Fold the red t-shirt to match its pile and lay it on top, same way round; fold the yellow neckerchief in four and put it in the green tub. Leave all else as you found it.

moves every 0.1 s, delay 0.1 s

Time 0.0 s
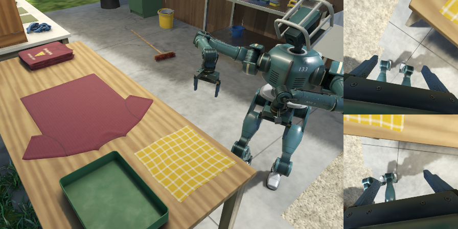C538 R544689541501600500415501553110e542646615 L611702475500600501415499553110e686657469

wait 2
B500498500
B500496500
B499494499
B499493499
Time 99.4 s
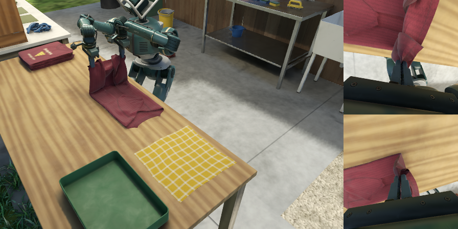C538 R388675587490599514438483577005e372634648 L425674617489598514439483577004e502641588

B517536500
B516534500
B515532500
B513528500
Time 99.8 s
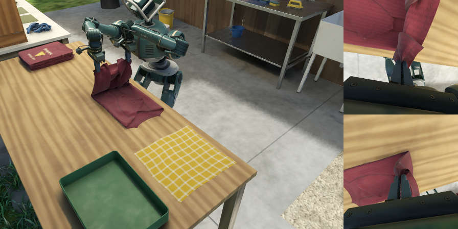C538 R398675573490599514438483577005e382634635 L435674604489598514439483577004e512641575

B511525500
B510521500
B508516500
B505511500
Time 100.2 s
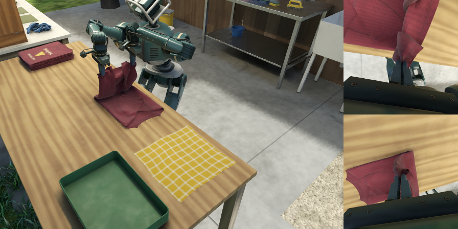C538 R406675565490599514438483577005e388634627 L443674595489598514439483577004e519641567

B503506500
hold
hold
hold
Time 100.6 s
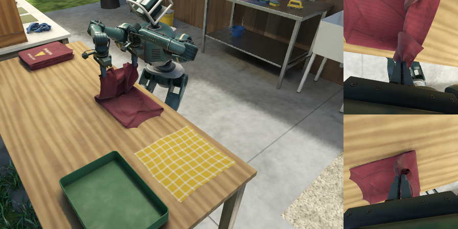C538 R407675563490599514438483577005e389634626 L444674593489598514439483577004e520641566

hold
hold
hold
hold
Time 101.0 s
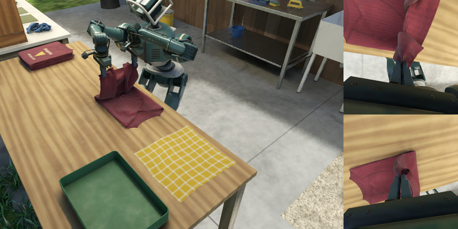C538 R407675563490599514438483577005e389634626 L444674593489598514439483577004e520641566

hold
R499500501 L499500501
R498500502 L498500502 B501502500
R497500504 L497500503 B502503501
R497500504 L497500504 B503504501
R496500505 L496500506 B503505501
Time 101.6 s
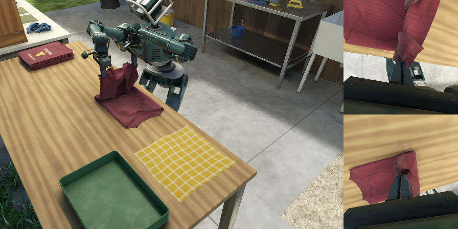C538 R407675563490599514438483577005e388633626 L444674593489598514438483577004e519641565

R495500507 L495500507500501500500 B503507501
R494500508500501500500 L494500507 B504508502
R493500509 L493500508 B505508502
R492500509 L492500509 B505509502
